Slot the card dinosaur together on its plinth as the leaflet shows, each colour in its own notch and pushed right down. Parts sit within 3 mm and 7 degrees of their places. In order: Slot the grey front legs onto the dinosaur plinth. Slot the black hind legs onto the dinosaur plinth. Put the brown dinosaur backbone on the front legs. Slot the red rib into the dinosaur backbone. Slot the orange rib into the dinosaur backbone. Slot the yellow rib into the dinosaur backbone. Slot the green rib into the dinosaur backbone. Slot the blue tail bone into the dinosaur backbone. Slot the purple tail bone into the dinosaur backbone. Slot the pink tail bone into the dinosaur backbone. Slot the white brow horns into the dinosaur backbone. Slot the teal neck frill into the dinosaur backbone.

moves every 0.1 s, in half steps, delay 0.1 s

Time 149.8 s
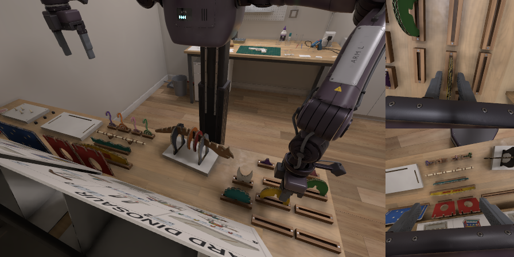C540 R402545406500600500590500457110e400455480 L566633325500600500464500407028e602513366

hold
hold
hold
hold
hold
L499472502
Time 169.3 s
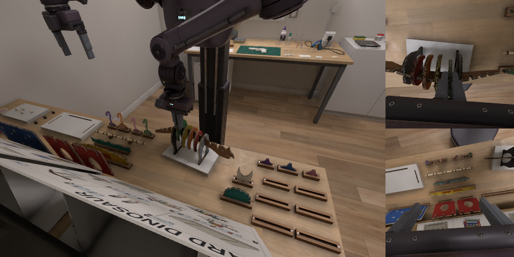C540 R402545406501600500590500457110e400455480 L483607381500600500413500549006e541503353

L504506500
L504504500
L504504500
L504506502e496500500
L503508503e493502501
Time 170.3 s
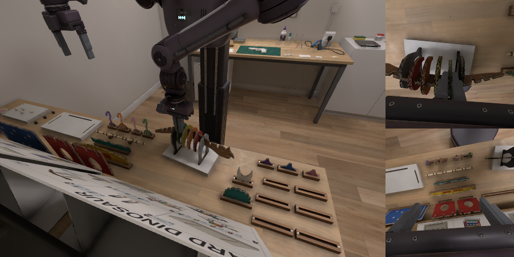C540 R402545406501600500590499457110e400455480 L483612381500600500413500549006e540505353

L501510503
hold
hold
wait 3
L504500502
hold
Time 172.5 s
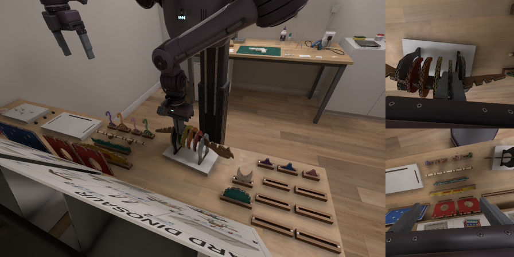C540 R402545406501600500590500457110e400455480 L483614382500600500413500549011e540506353

hold
L502484501
L502458501
L504432500
L509412499500498500500
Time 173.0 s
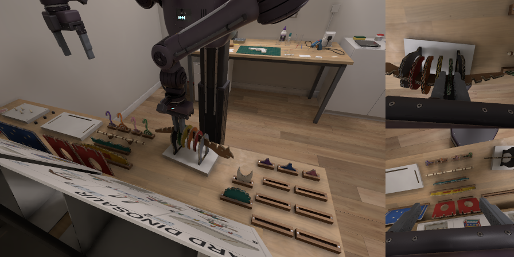C540 R402545406501600500590500457110e400455480 L483610382500600500413500549015e541504353

L530424495500492500513
L566460487500482500500
L586492482500474500500
L587506480500468500500e588500498
L579512481500466500500e576502504
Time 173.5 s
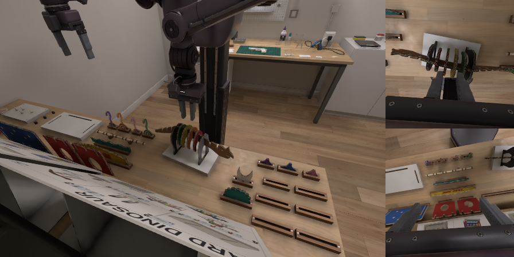C540 R402545406501600500590499457110e400455480 L495595379500600500407500538028e557496352

L574514484500464500500
L575516486501464498500
L575518486501466498500
L573518485500466500500
L576518484500464500500
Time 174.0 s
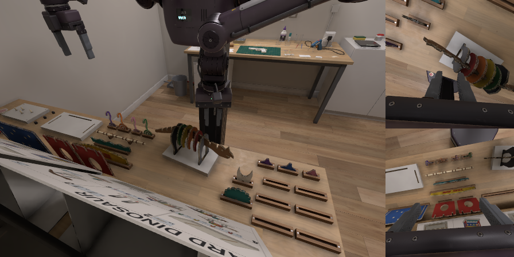C540 R402545406501600500590499457110e400455480 L516599374500600500400500505028e580499354

L576520484500464500500
L575522486500466500500e572508539
L573522485500466500500e572512546
L572522485498464499500e573526553
L573522485498464499500e567522557
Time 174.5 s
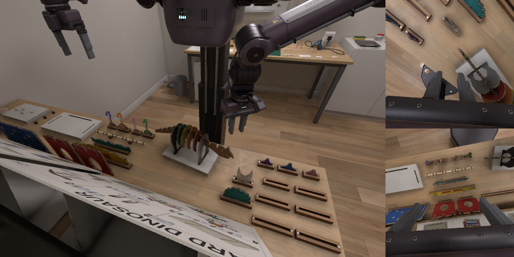C540 R402545406501600500590500457110e400455480 L536605369499600500404499471028e603502366

L573522485500466500500e558512557
Re499494493 L570524484500466500500e550514556
L570526484500464500500
L573528487501464498500
L569528486498466499500
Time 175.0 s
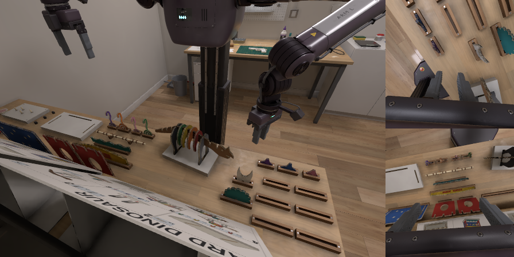C540 R402545406500600500590500457110e400455479 L556612365499600500420500440028e619507383

L569526486498466499500
L571528486500464500500
L566530487500466500500
L562528487500468500500
L555528488500472500500
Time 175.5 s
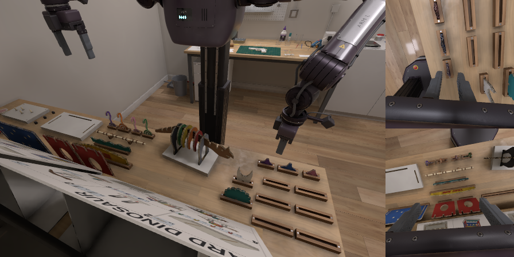C540 R402545406500600500590500457110e400455479 L576621360500600500444500417028e626507394

L550528491498476499500
L544528493498480499500
L537528494500486500500
L528526496500492500500
L516520498
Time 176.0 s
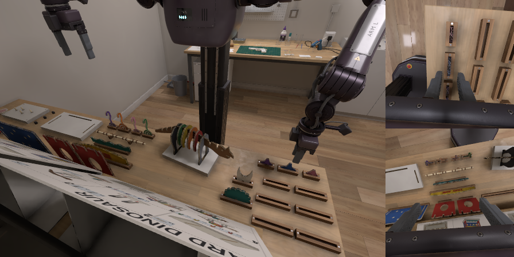C540 R402545406500600500590500457110e400455479 L589629357500600500463500407028e626507395

L506512500
hold
L499500502
hold
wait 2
L498498504
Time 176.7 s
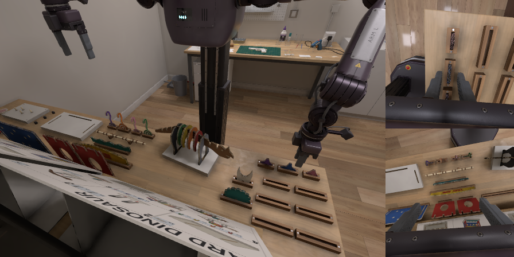C540 R402545406500600500590500457110e400455479 L592633356500600500464500407028e625507393

L496498505
L497496503
hold
L499498502
hold
L499500502
L499512502
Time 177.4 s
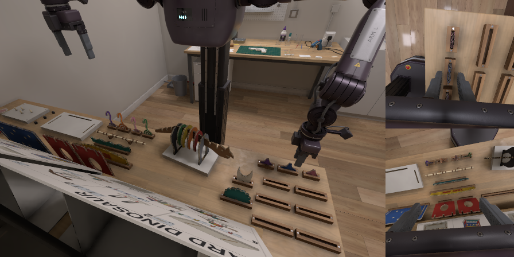C540 R402545406500600500590500457110e400455479 L591632357500600500464500407028e626507393

L499530502
L499542502
L499548502
L499536502
L499516502
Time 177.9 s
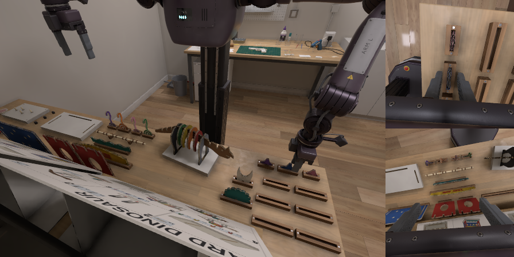C540 R402545406500600500590500457110e400455479 L591641357500600500464500407028e621510386

hold
L500498504
L501498503500500500472
L499498502
hold
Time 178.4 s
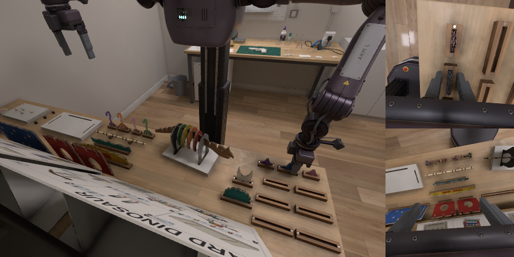C540 R402545406500600500590500457110e400455479 L591644357500600500464500407028e620511385

hold
hold
hold
hold
hold
L499472502
